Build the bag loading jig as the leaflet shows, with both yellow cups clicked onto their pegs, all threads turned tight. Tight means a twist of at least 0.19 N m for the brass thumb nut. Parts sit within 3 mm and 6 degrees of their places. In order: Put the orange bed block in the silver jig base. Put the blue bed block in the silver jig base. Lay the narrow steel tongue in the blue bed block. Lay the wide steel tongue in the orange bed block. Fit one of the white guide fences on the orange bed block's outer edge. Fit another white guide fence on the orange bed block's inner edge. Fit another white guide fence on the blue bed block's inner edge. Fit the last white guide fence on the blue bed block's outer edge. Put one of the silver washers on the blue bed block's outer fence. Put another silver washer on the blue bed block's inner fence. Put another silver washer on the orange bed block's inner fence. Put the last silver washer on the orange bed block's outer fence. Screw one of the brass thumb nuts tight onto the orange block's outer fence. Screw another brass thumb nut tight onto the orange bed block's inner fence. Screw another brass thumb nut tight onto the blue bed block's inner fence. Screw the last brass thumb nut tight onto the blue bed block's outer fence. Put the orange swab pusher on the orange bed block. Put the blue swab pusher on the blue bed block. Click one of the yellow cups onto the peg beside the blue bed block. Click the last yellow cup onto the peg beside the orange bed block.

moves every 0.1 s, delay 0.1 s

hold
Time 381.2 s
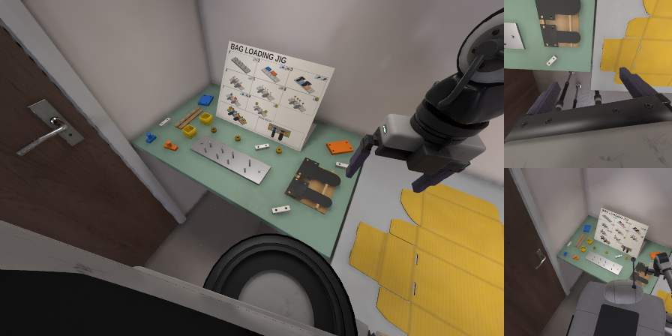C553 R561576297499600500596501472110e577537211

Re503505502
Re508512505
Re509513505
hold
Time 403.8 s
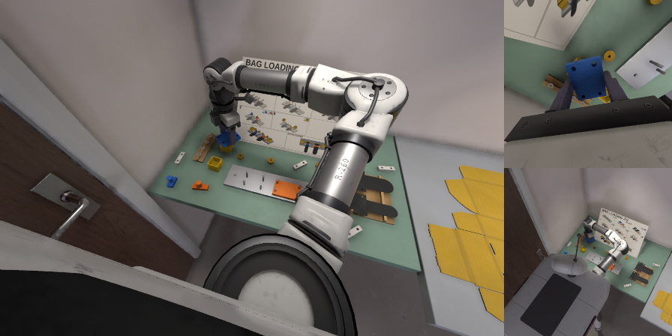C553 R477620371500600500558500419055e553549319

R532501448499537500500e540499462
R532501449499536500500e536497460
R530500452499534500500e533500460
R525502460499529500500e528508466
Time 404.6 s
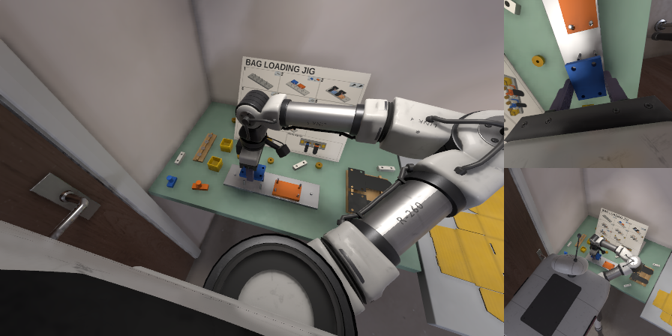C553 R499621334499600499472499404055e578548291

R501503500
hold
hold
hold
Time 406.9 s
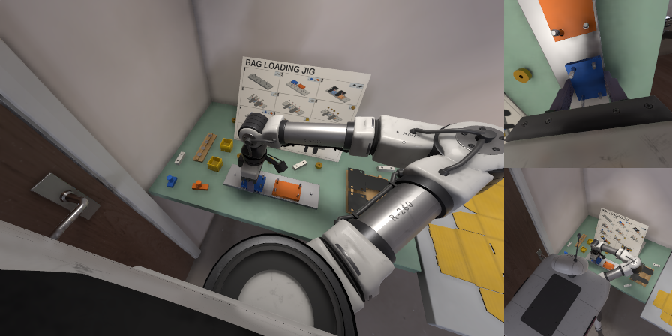C553 R500635333499600499471499404055e578554294

R500501500
hold
R500501500500500500515
hold
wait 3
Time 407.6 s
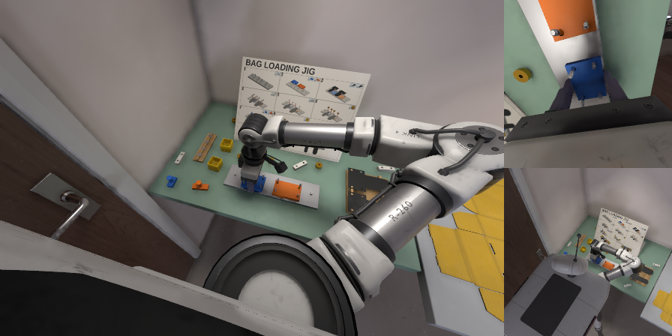C553 R500635333499600500471499404061e578554294

hold
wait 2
R500494500
R500487500
R500478500
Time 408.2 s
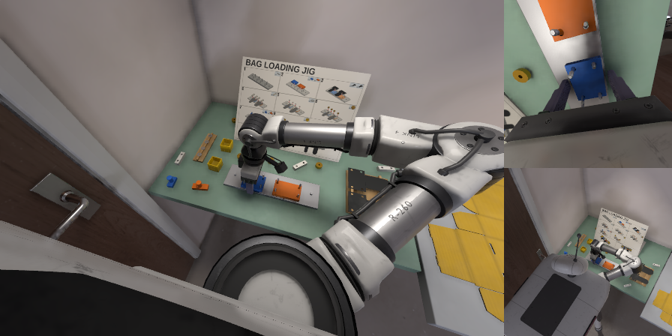C553 R500634333499600499471499404070e578553294

R501473499
R507476498
R516483496
R530490494
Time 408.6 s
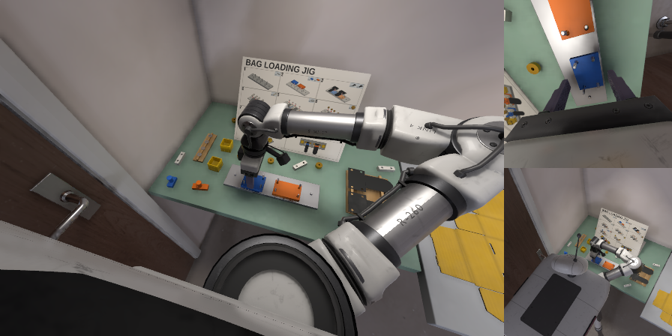C553 R500626333499600499471499404070e579549290

R543494491
R553498488
R557499486
R558500486500499499500
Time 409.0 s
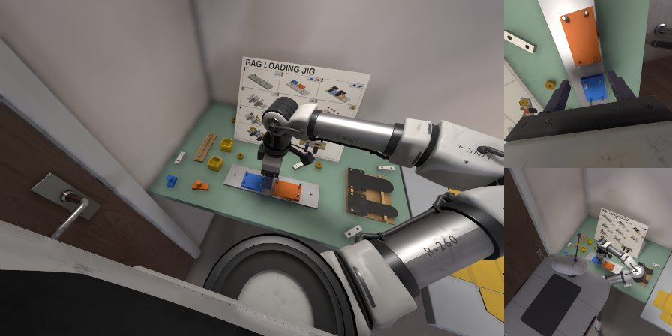C553 R517622329499600499471499404070e586549273

R559500487
R559500487
R559500487499500500500
R558500486
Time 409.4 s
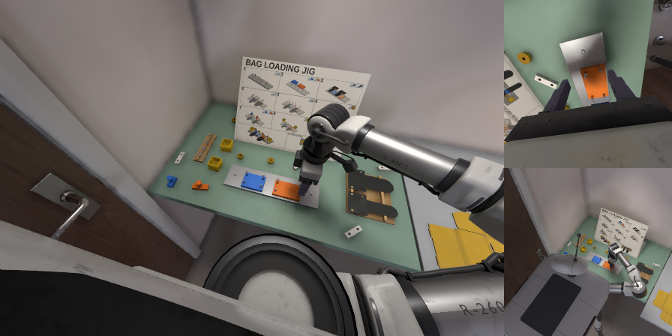C553 R538622324499600500471500404070e591551249

R558500486
R558500487
R558500487
R558500487500499499500
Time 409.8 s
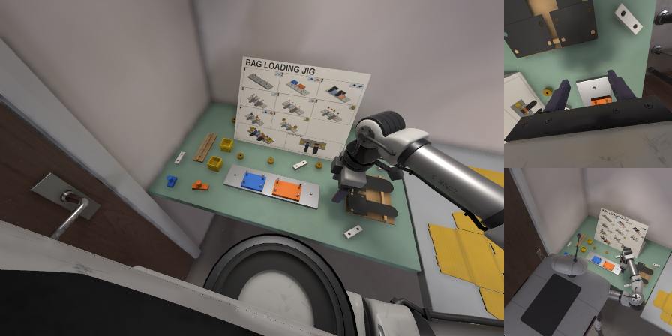C553 R564622318499600499472499404070e590554232

R555500487
R547501489
R537503492
R523504495
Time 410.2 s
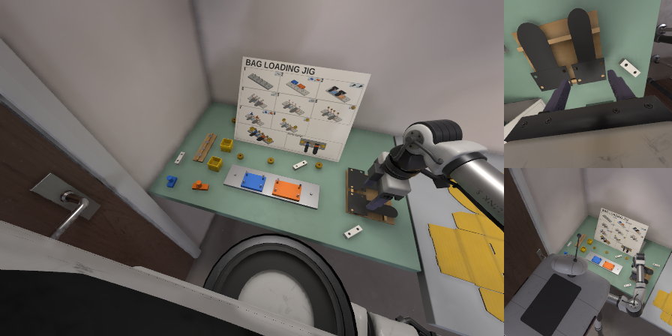C553 R587622313499600499473499404070e589557223

R511504498
R503503500
R500502500
hold
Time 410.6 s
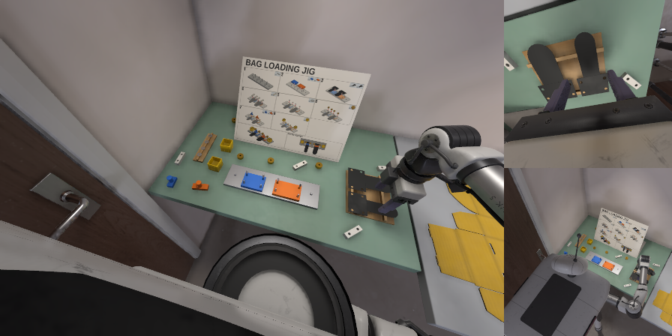C553 R593623312499600499472499404070e589558222

hold
hold
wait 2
R500506499500501500486
R499513498
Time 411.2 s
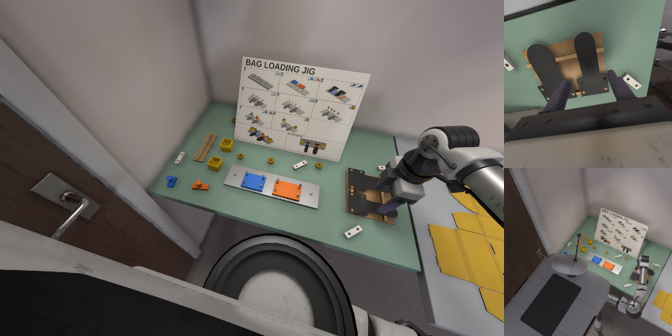C553 R593624312500600499472499404070e589558222

R499522498500501500500
R499527498500502500500
R499525498
R499518499
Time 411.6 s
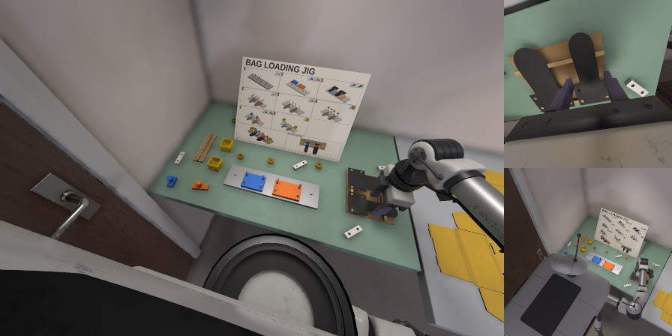C553 R592631311499600499471499404056e589562222

R500509500
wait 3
R500500500500500500460
R500500500500500500460
R500500500500500500460
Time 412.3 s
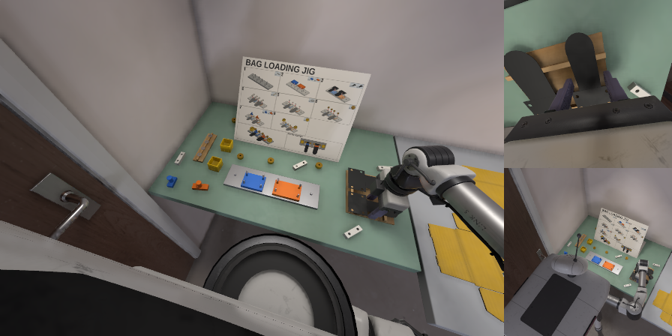C553 R592636311499600499470499405056e589564222

hold
R500500500500500500460
R500500500500500500460
hold
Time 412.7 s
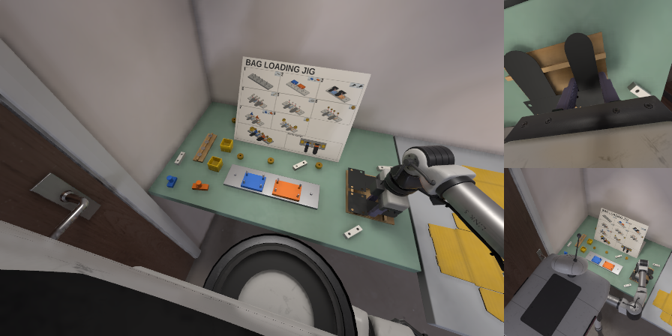C553 R592636311499600499470499405039e589564222

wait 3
R500493500
R499485500
R495474500500502500500
R488467501500506500500
R473469503500513500500
